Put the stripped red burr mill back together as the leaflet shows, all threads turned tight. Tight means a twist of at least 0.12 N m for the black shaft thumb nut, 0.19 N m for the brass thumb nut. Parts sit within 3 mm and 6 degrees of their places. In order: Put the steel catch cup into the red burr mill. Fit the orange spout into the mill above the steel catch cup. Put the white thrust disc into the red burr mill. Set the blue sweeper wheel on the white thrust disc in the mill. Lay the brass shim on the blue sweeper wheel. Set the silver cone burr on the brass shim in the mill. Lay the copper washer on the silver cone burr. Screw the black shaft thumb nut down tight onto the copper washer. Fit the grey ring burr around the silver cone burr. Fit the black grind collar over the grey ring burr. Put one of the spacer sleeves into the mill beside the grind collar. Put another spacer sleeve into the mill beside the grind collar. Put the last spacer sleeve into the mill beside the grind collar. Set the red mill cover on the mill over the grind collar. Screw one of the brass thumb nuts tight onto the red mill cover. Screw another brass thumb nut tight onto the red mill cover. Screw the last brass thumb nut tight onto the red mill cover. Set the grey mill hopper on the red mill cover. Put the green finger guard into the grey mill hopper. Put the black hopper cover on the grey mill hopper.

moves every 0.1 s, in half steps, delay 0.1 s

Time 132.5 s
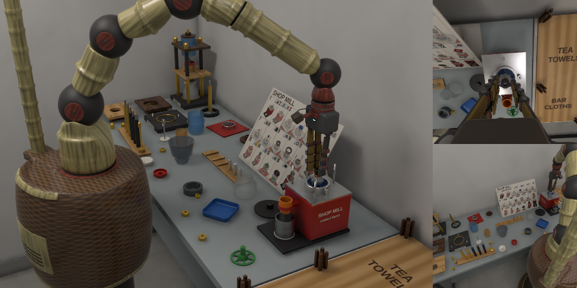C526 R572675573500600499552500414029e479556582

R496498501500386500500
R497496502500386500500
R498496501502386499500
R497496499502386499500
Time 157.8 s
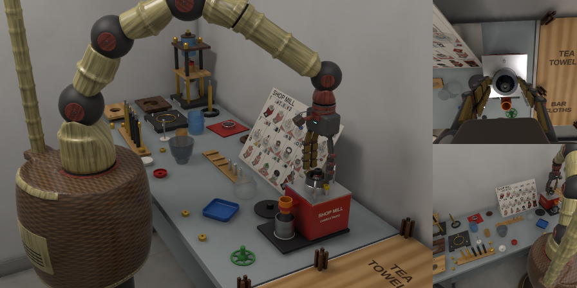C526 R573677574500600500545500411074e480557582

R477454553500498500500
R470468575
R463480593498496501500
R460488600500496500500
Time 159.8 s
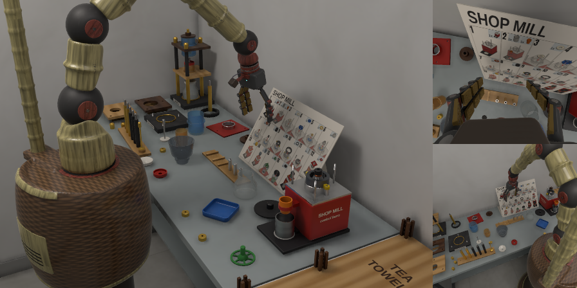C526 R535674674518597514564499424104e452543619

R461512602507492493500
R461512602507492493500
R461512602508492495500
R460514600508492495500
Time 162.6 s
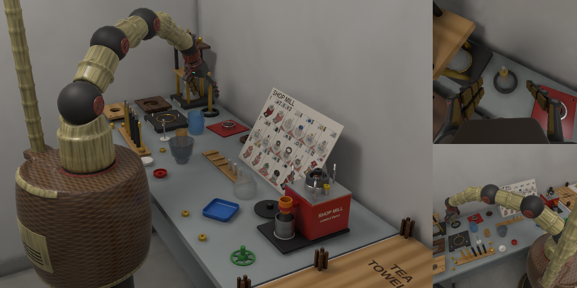C526 R488700803525589538584500445104e437594686

hold
hold
R501494494
R505494492
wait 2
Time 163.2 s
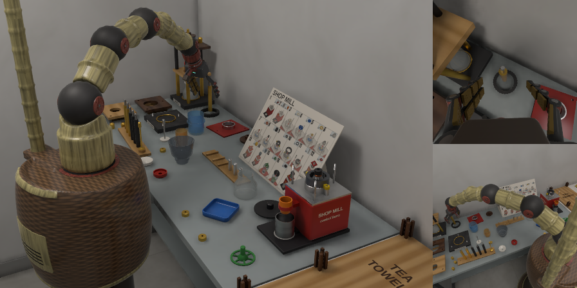C526 R488700803525589538584500446104e437594686

hold
R503514505
R509534511
R514552515
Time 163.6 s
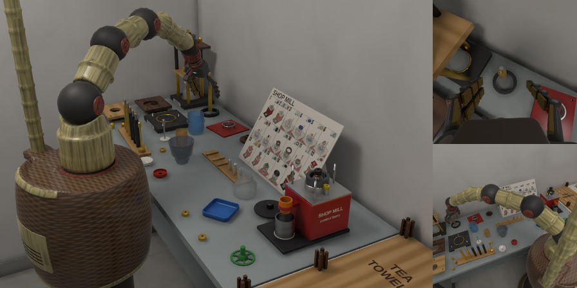C526 R489700803525589538584500446104e437596686

R515552516
R509550511
R504546502
R501540497
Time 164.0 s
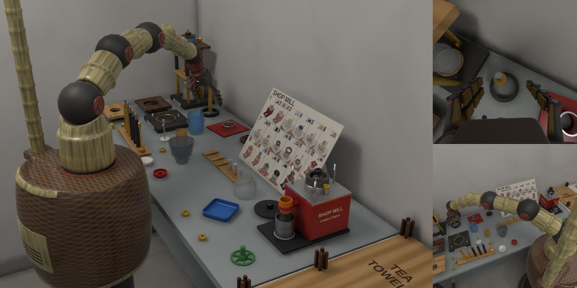C526 R492713807525589537584500445104e439608690

R499532496
R499522496
R499514496500500500476
hold
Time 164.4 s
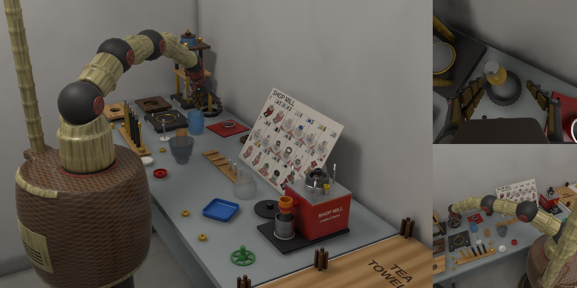C526 R492721807525589538584500445104e440614691

R499498496
hold
hold
hold
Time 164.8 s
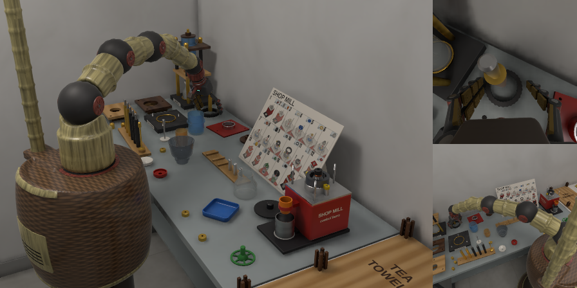C526 R492722807525589538584500445104e440615691

hold
hold
hold
hold
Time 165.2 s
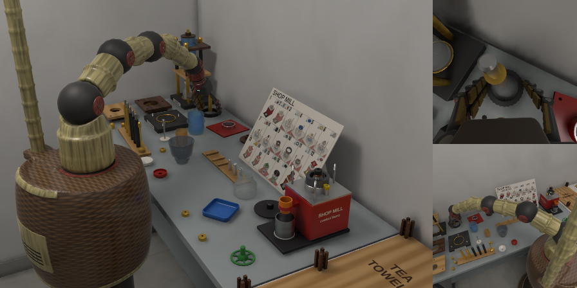C526 R492722807525589538584500445090e440615691

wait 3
R498482497
R498464497
R498440497
R498428494
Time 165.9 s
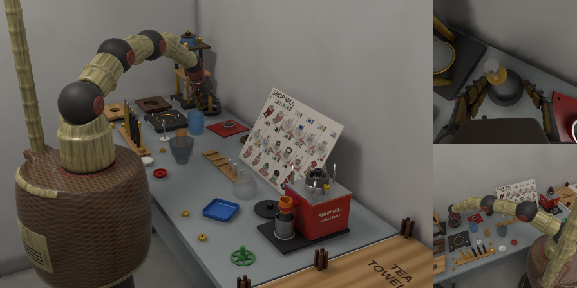C526 R492720807525589538584500445090e439613691

R499424496
R499422496500500500500
R499424496
R501420497
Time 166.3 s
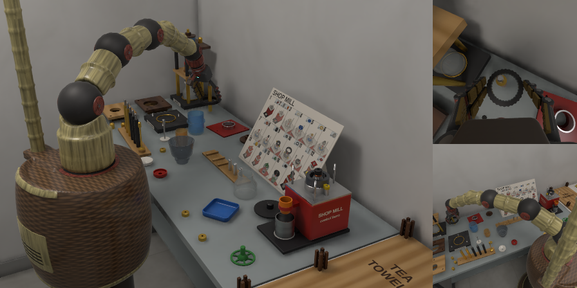C526 R491705807525589538584500446090e439603689

R501422497
R499422496
R499422496
R499422496
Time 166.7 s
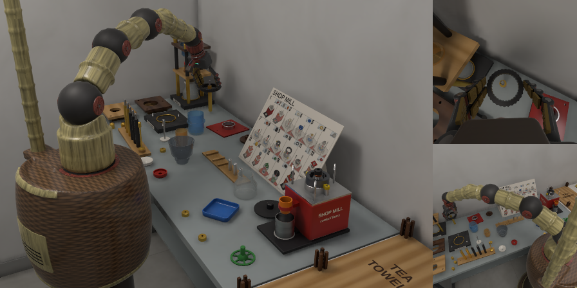C526 R492689807525589538584500446090e438594686

R502424492
R505426485
R510430467
R517438446
